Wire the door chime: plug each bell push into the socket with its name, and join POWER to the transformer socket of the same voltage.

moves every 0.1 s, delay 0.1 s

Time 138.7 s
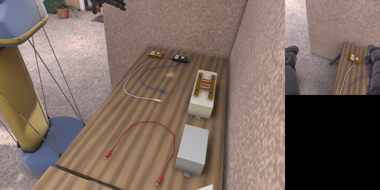C539 R450588555522565573597478490152t500408677i515590678m485590678e450451419

R499499501
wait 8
Rt500501500i500499500m500499500
R501500501501503502500t500509500i500491500m500491500e503508492
R503501500502506504500t500512500i500488500m500488500e505516486
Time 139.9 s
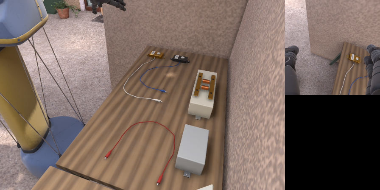C539 R450588555522565573597479490152t500409677i515589678m485589678e450451419

R506502499503510506500t500511500i500489500m500489500e507524479
R509502499504512508500t500509499i500490499m500490499e508531474
R510502498505514509500t500507500i500489500m500489500e508533475
R510502498505515509500t500506500i500489500m500489500e506523484
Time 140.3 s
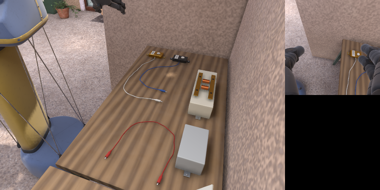C539 R454589554526564573596490474129t500423677i515574678m485574678e453460412

R510502498506516509500t500506500i500489500m500489500e506522487
R509503498506516509500t500507500i500489500m500489500e507531481
R509503497506516508500t500507500i500489500m500489500e506530482
R510503495506516508500t500508500i500489500m500489500e503518490
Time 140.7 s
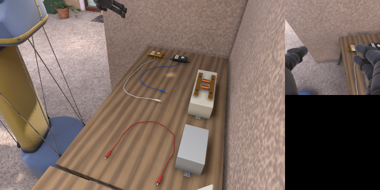C539 R459591553535562571587506452108t500431677i515561678m485561678e456470406

R510502496507515508500t500508500i500489500m500489500e502510495
R510502497507515508500t500509499i500488497m500488497e502509496
R509503496507516508500t500509500i500488492m500488492e503511497
R509503495507516508500t500509500i500488487m500488487e502509497
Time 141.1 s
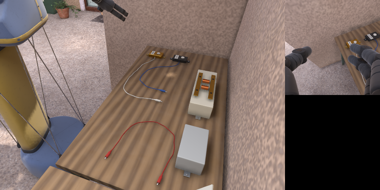C539 R464592550543560568572523435084t500441677i515547677m485547677e457476404

R509502494508516507500t500509500i500488485m500488485e502508498
R509502494508516507500t500511495i500496493m500496493
R509502493508515507500t500512490i500497494m500497494
R508503493508515506500t500512485i500498497m500498497
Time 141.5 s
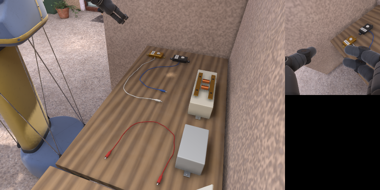C539 R469594547553557563549540423057t500455673i515535663m485535663e458479404

R508503492508516506500t500511487i500501500m500501500
R509502492508516506500t500510497i500496498m500496498
R509502491509515506500t500497502i500499499m500499499e501504501
R508503490509515506500t500499498e501505499
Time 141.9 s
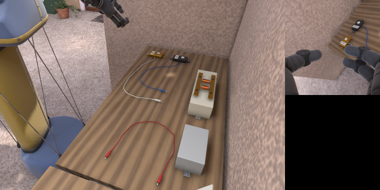C539 R474595543560555558529553420044t500467662i515533661m485533661e459481405

R508503489509516506500t500500496i500499500m500499500e502507498
R508503489510516505500t500508496i500493498m500493498e503508500
R507503488510515505500t500500499i500501500m500501500
R507503487510515505500t500504497i500498499m500498499
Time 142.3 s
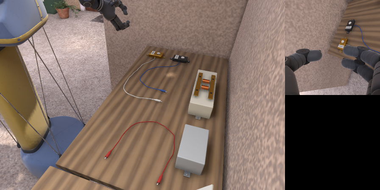C539 R478597537568553551506566425039t500468660i515529659m485529659e460483406

R507503486510515505500t500498499i500504501m500504501
R507503486511515505500
R508503485511514505500
R507504484511514505500e500511492
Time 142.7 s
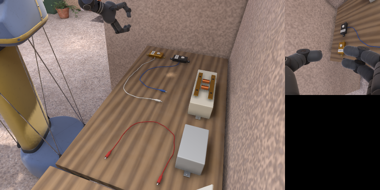C539 R482598531574551545484577438042t500467658i515532660m485532660e461486405

R507504483512515504500e500510494
R507503483512514504500
R507503483512514504500
R506503482512514505500
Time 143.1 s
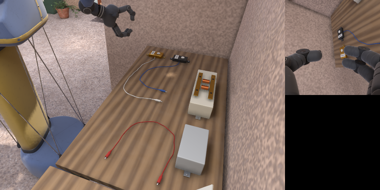C539 R486600522579549538468585458043t500467658i515532660m485532660e461491401

R506504482512514505500e498513490
R506504481512514504500e497513489
R506504482512513504500e497515485
R506504482512513505500e496517484
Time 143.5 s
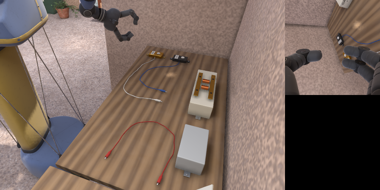C539 R489603513582548530454588485043t500467658i515532660m485532660e460498395

R506503481513514505500e496518485
R505504481513514504500e495517486
R505503482513513504500e497515486
R505504482512513505500e497514487
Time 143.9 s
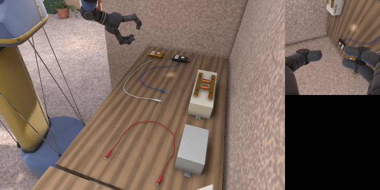C539 R492605505584549524448585509043t500467658i515532660m485532660e459503391

R505503482512514505500e495513490
R505503483512514504500e496510492
R504504484512514504500e496510494
R504503484512514505500e498505496
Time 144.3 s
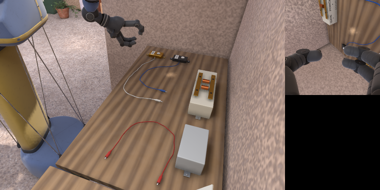C539 R495607496584551517446577535043t500467658i515532660m485532660e457508387

R504503484512514505500e501495501
R504502485512514504500e501492502
R504502487512515504500e502491506
R503503487512515504500e503482511
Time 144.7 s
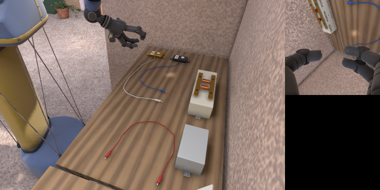C539 R498609488583555510451564559043t500467658i515532660m485532660e458507387

R503502488511515504500e504474516
R502501489511515504500e504471519
R502501490511515504500e503480515
R502502491510516504500e503483514
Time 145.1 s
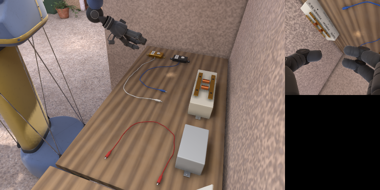C539 R500611482581559501464547581043t500467658i515532660m485532660e460495396

R501502491510516504500e503481517
R501501493510516503500e503475522
R501500495510516503500e502480519
R500500496510516503500e501481519
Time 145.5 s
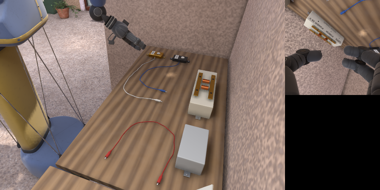C539 R501612478577563492483532593043t500467658i515532660m485532660e461486406

R500500495509517503500e501479521
R500499496509517502500e501483519
R499500498509517502500e501481523
R500499499509517501500e501483523
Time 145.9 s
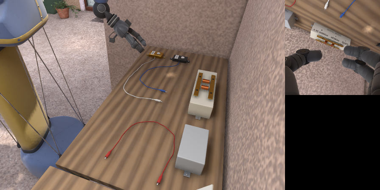C539 R501613475573567485503519598043t500467658i515532660m485532660e462479414

R500498500508517501500
R499499500508517501500e500490516
R498499500508516501500e498483523
R498498502507515500500
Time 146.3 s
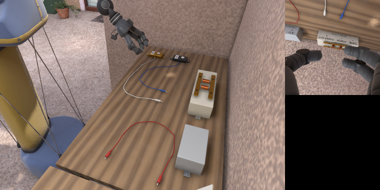C539 R501613475567570476528507596043t500467658i515532660m485532660e462473424

R498497502505511500500
R499499501503508500500
hold
hold
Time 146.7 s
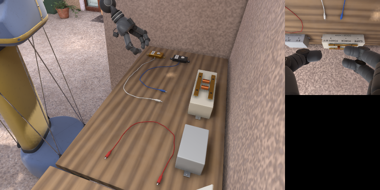C539 R501613475563572471542500591043t500467658i515532660m485532660e462470429

hold
R498498502
hold
hold
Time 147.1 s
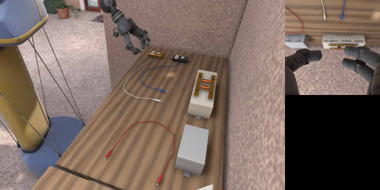C539 R501613475563572471542500591043t500467658i515532660m485532660e462470430

R499498501
R498497502
hold
hold
hold
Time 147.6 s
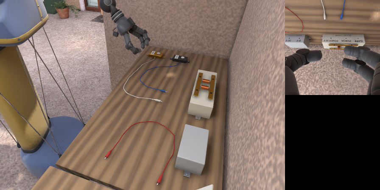C539 R501612475563572471542500591043t500467658i515532660m485532660e462469430

R503504501503499500500e499505483
R507511500507498501500e497511464
R510516499511496502500e492518440
R512517499514495502500e487524426
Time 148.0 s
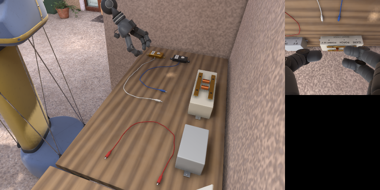C539 R503616475562574477540495591043t500467658i515532660m485532660e462471424

R514519498516494502500e481523424
R515521499517494502500e477528422
R518527501515494501500e481538433
R521536501512495501500e488545450
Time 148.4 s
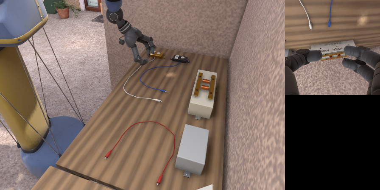C539 R510625475561579498534476591043t500467658i515532660m485532660e456481397

R523542501507496502500e497543473
R521544501503498504500e504538491
R517538502500499509500e506537497
R512529502499499514500e504537495
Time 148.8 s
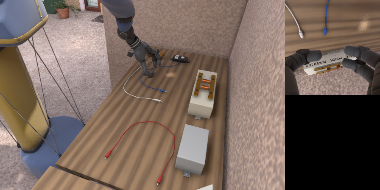C539 R519644475556583506533471590043t500467658i515532660m485532660e456497387

R509523500498499517500e503539495
R507521499498499519500e506536503
R506521500498500519500e511525516
R506521502498500519500
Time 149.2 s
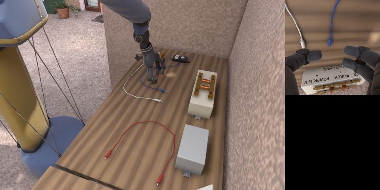C539 R522655475533594504538483591043t500467658i515532660m485532660e458512387

R505522503498500518500
R504523501498500517500
R502521501498500514500
R501517501498500510500
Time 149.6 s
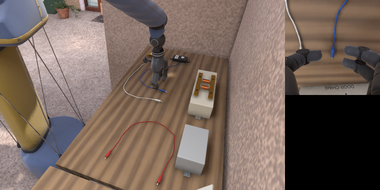C539 R524666475507600501540496591043t500467658i515532660m485532660e464519398

R499511501499500505500
hold
hold
R499498501
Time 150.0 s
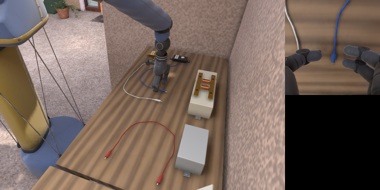C539 R524670475500600500541500591043t500467658i515532660m485532660e466523404

hold
R500500501
R501502501
R501504501500501500500
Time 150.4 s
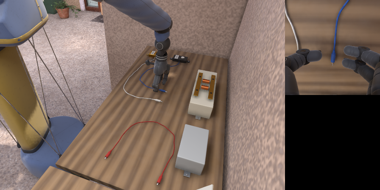C539 R524670475500600500540500591043t500467658i515532660m485532660e466523404

R501504502
R502503502500501500500
R502503502
R501503501500501500500e503504506
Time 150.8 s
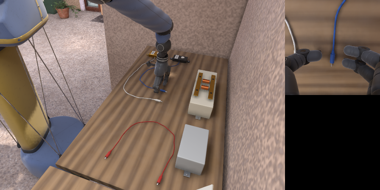C539 R526673476500600500542500591043t500467658i515532660m485532660e466525405

R500503501
R501503501
R500504501499501500500
R500503501
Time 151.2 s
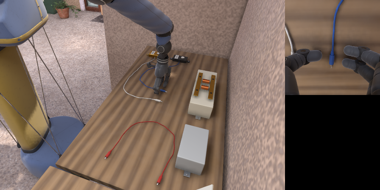C539 R526675476500600500543500590043t500467658i515532660m485532660e467526407

R500504501
R499504501
R499504501
R499504501
